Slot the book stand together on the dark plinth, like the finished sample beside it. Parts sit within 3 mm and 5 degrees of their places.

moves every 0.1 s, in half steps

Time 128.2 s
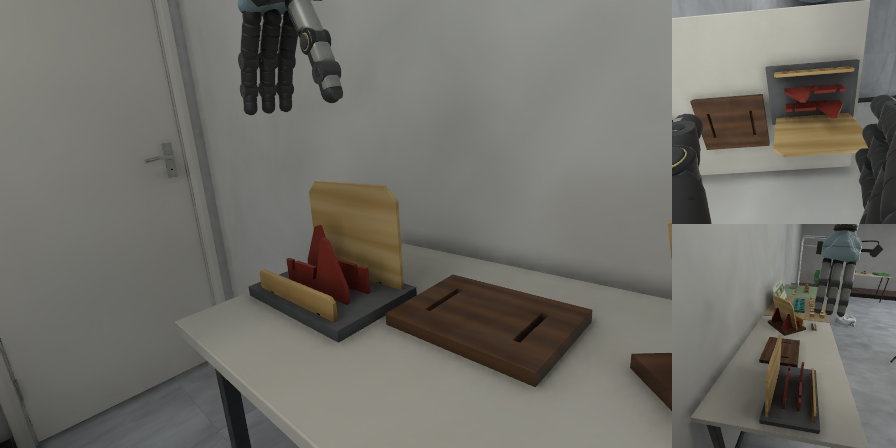C514 R489488393500600500445500583152t500408676i530590678m500590678r470590678e404354349

hold
R500500500500506500500t500503500i500497500m500497500r500497500
R500502502502514500500t500507500i500493500m500493500r500493500
R501504504502524500500t500510500i500490500m500490500r500490500
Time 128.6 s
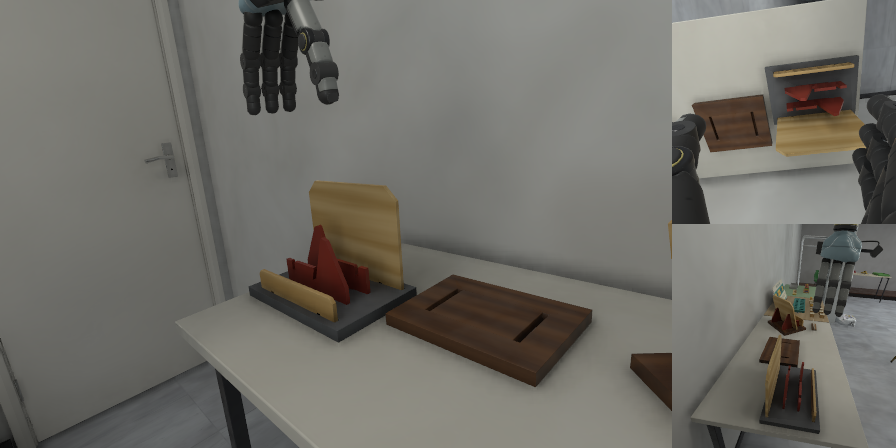C514 R489489393500600501450499587149t500412677i530585679m500585679r470585679e404354349

R501506506502532500500t500511500i500489500m500489500r500489500
R501508508502538500500t500509499i500489499m500489499r500489499
R501508508502540498500t500508499i500489499m500489499r500489499
R501508508502540498500t500506499i500490499m500490499r500490499
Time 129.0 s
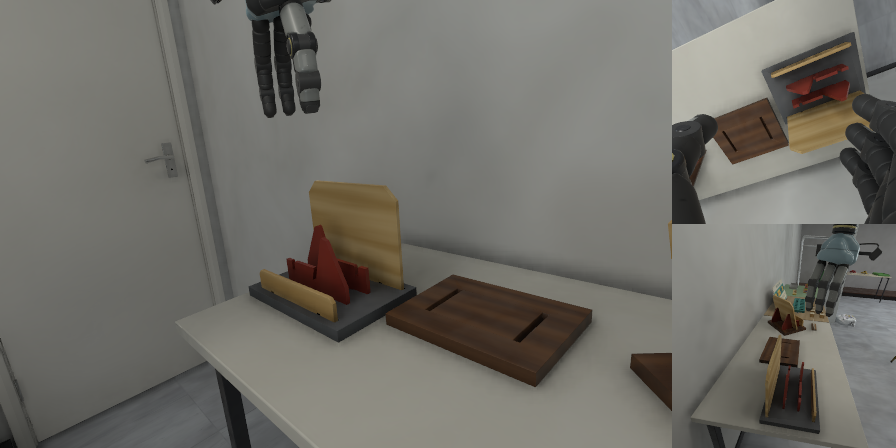C514 R490490394501600502476498597124t500423676i530571678m500571678r470571678e405354351

R501510508504538501500t500506500i500490500m500490500r500490500
R503514508504538501500t500507500i500489500m500489500r500489500
R503516510502540498500t500508500i500488501m500488501r500488501
R502518514502540498500t500509500i500488500m500488500r500488500
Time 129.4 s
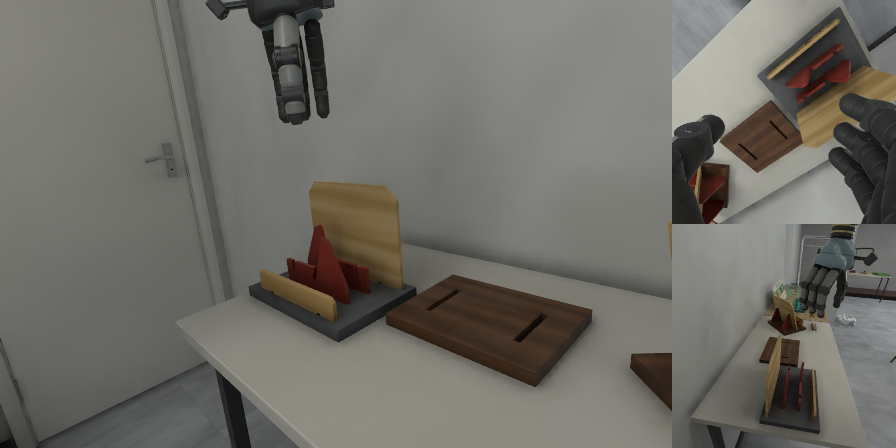C514 R490493396502600504504496600105t500430676i530558678m500558678r470558678e405354353

R502520516502538500500t500510500i500488500m500488500r500488500
R506524515504538501500t500510500i500488500m500488500r500488500
R506530517504540499500t500510500i500488500m500488500r500488500
R504536519502540498500t500510500i500488500m500488500r500488500
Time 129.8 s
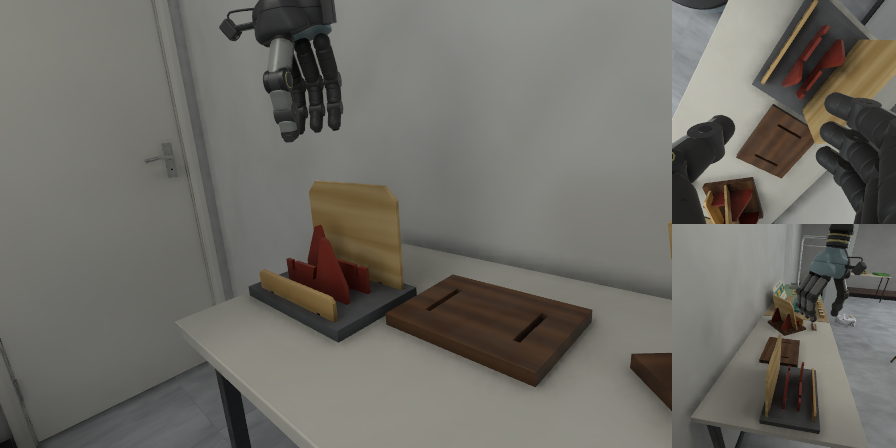C514 R491499400503600505532494594081t500441676i530544678m500544678r470544678e408356357

R503542523502540498500t500510500i500488500m500488500r500488500
R505552523502538498500t500510500i500488500m500488500r500488500
R505560523504538499500t500511500i500488500m500488500r500488500
R503574523504538499500t500512500i500495500m500495500r500495500
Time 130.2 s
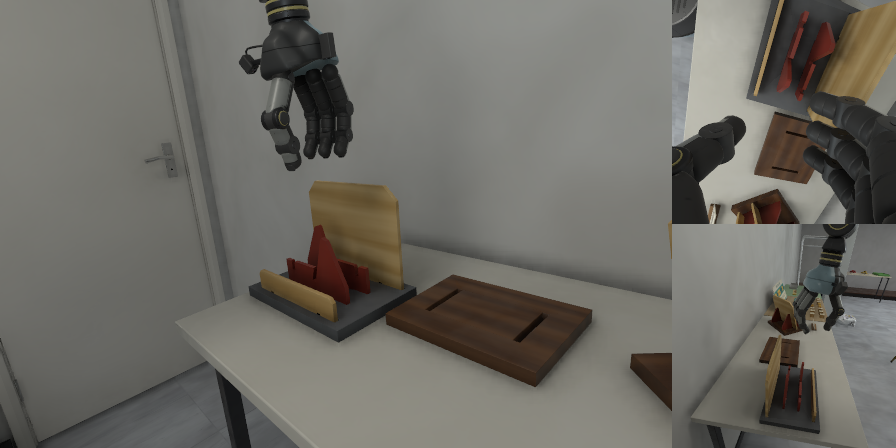C514 R492510405505600506557492581056t500452676i530531678m500531678r470531678e413359363

R505588523502538498500t500512500i500495500m500495500r500495500
R503598521502532500500t500512500i500497500m500497500r500497500
R504602517502524500500t500512500
R503588508502516498500t500501500i500499500m500499500r500499500
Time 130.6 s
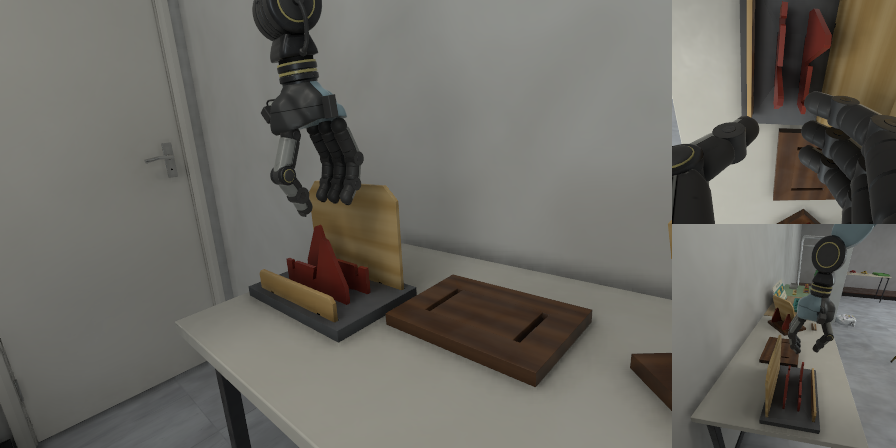C514 R493530408506600506573492567039t500465676i530527678m500527678r470527678e424368372

R499568504t500506498i500496499m500496499r500496499
R498538502500502498500t500502500i500499500m500499500r500499500
R500516498t500505500
Rt500504500
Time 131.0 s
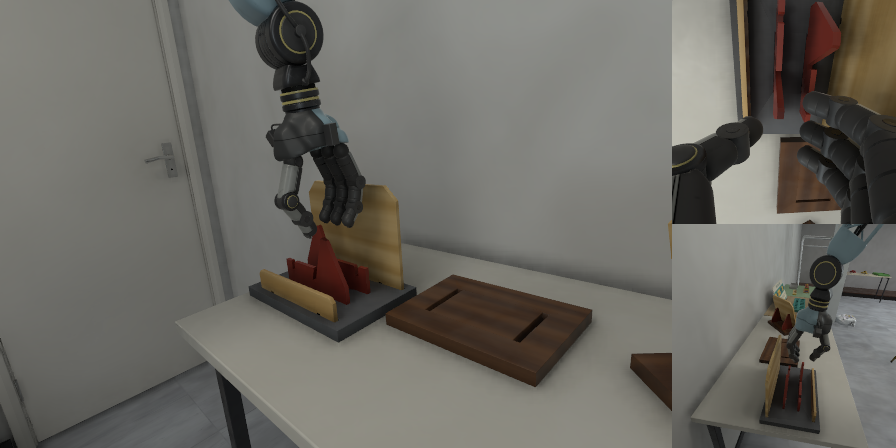C514 R493537409507600506575491566035t500468676i530526678m500526678r470526678e429373375

Ri500499500m500499500r500499500
Rt500509498i500494499m500494499r500494499
R498512500t500503500i500497500m500497500r500497500
R498530500t500504500i500496500m500496500r500496500
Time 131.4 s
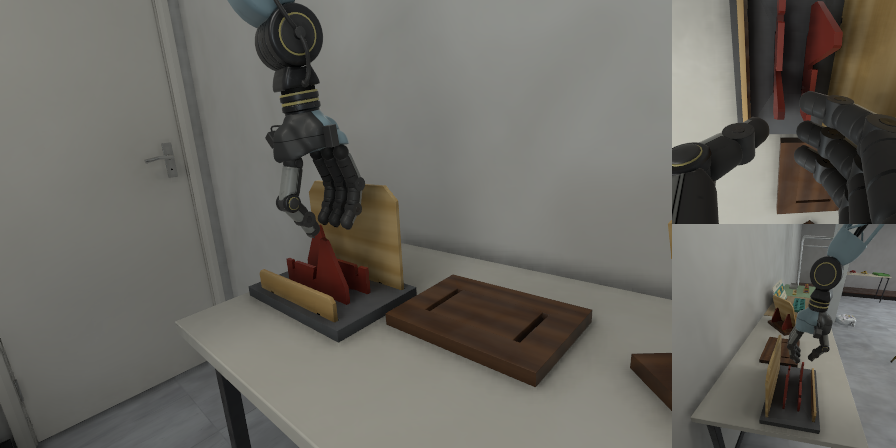C514 R493539409507600506575491566026t500473675i530522678m500522678r470522678e430374375

R500548500t500503501i500497501m500497501r500497501
R500556500
R500560500t500501500i500501500m500501500r500501500
R498560500t500507498i500496499m500496499r500496499
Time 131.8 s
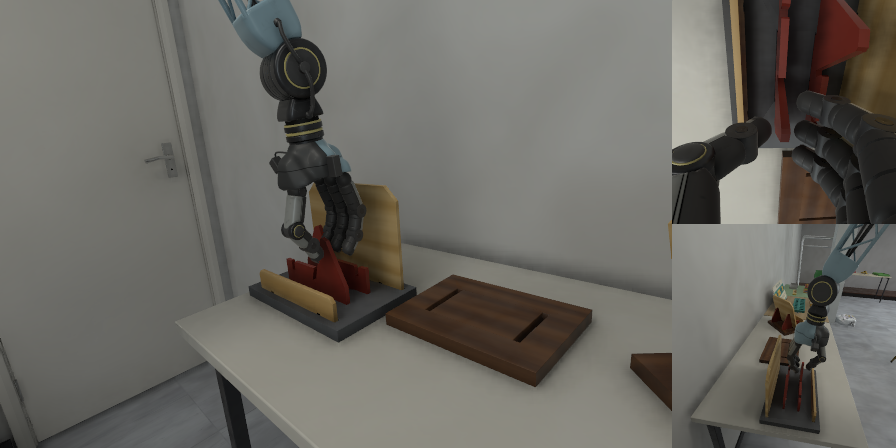C514 R493551409507600506575491566022t500476676i530521678m500521678r470521678e436380378

R500554500t500502500i500499500m500500499r500500499
R500544500i500499500m500499500r500499500
R500526500
R498512500i500501500
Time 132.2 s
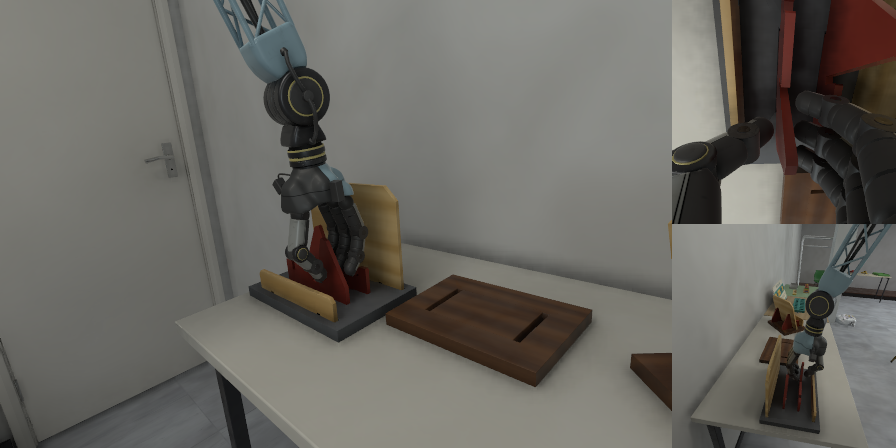C514 R493559409507600506575491566019t500478676i530519678m500520678r470520678e441386380

hold
hold
hold
Rt500503500i500496500m500496500r500496500
Rt500505500i500495500m500495500r500495500
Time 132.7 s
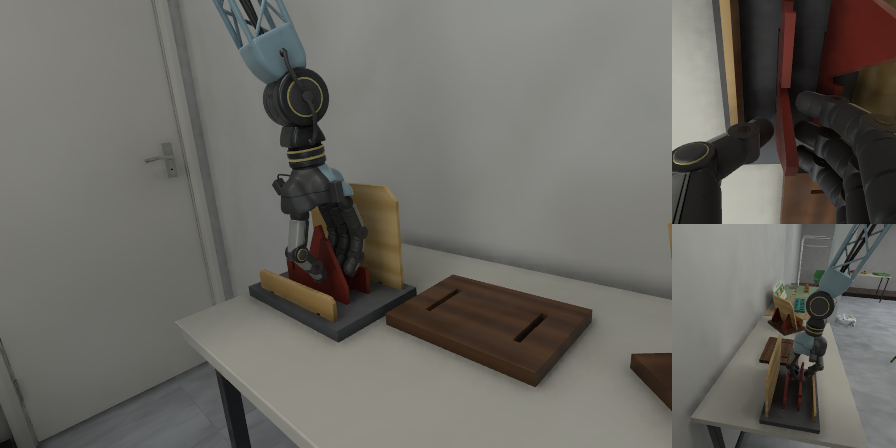C514 R493559409507600506575491566017t500478676i530519678m500518678r470518678e441387381

Ri500495500
Rt500505500i500495500m500495500r500495500
Rt500505500i500495500m500495500r500495500
Ri500495500m500495500r500495500
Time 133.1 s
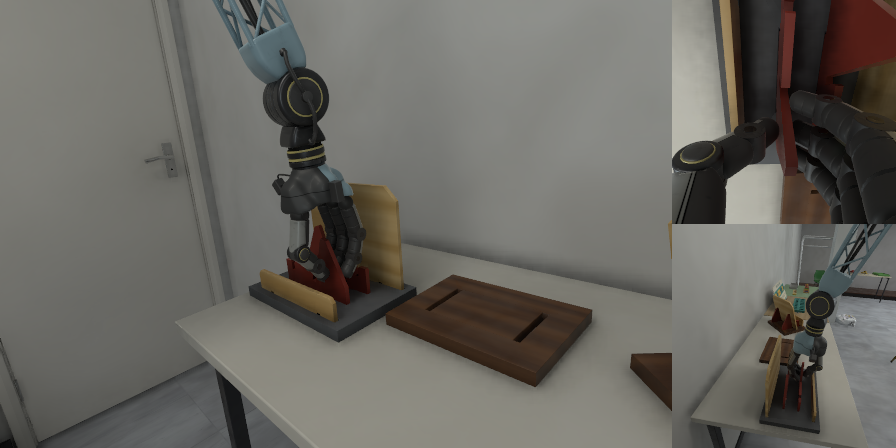C514 R493559409507600506575491566006t500484676i530513678m500513678r470513678e441386381

Rt500502500i500495500m500495500r500495500
Ri500499500m500499500r500499500
Rt500509496i500496498m500496498r500496498
Rt500517492i500492496m500493496r500493496
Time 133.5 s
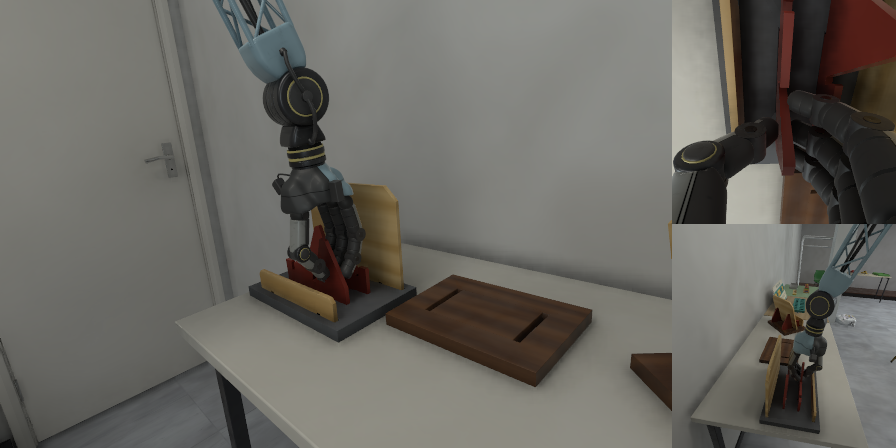C514 R493559409507600506575491566004t500484676i530512678m500511678r470511678e441386381

Rt500522489i500489495m500490495r500490495
hold
R500486500t500520491m500490496r500490496
R502466500500502500500
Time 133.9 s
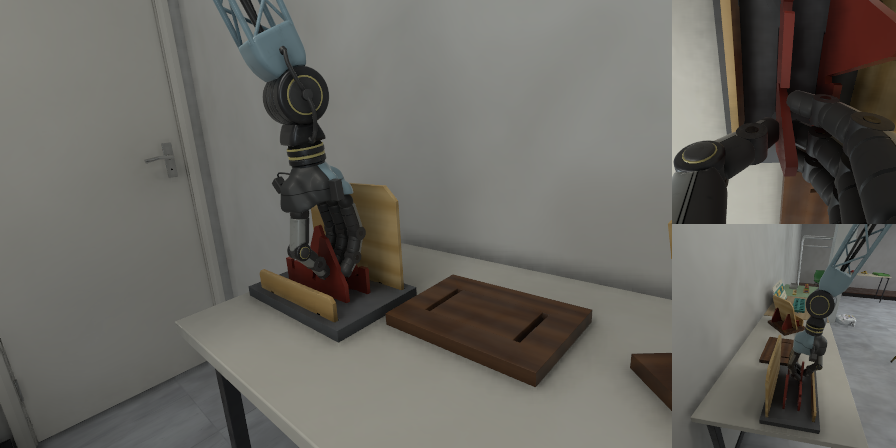C514 R493557409507600506575491566002t500485675i530511678m500511678r470511678e441386380

R504438499500500500500
R506418497500494502500
R515404496500486500500
R525398493500478500500
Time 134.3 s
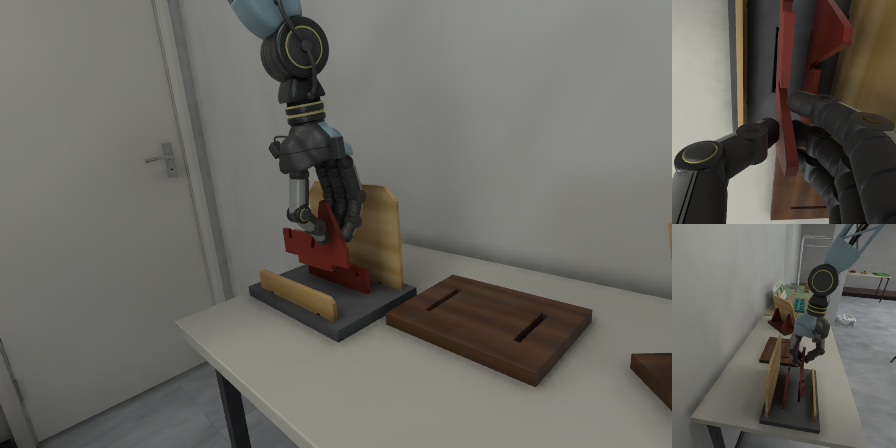C514 R495540408507600506570490570002t500485675i530511678m500511678r470511678e433377375

R535404492500470500500
R541418491500464502500
R546438490500462502500
R547452492500462500500
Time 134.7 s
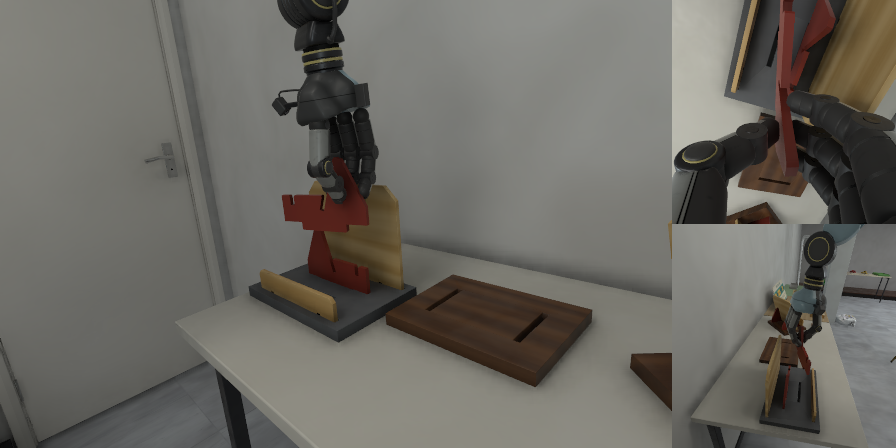C514 R504524406505600507550491586002t500485675i530511678m500511678r470511678e430371365

R547464492500462500500
R547472494500462500500
R549480494502462500500
R549484496502462500500
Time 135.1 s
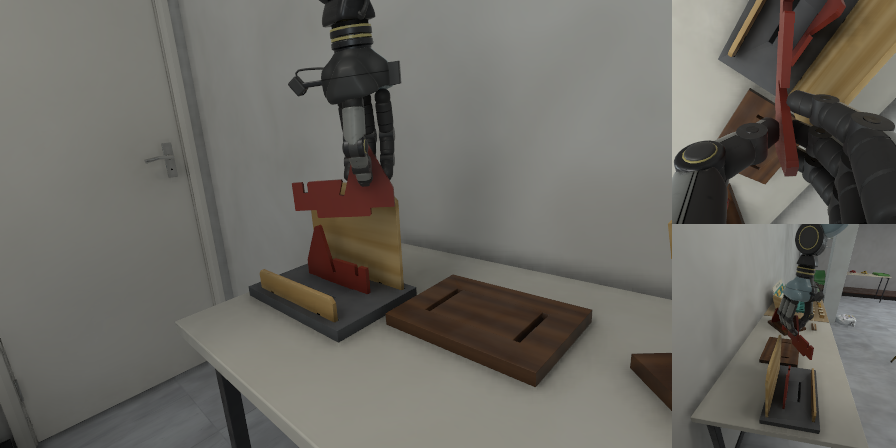C514 R514518405503600509525491596002t500485675i530511678m500511678r470511678e434373358

R549490494500462500500
R549494496500462500500
R549498498500462500500
R549502496500462500500
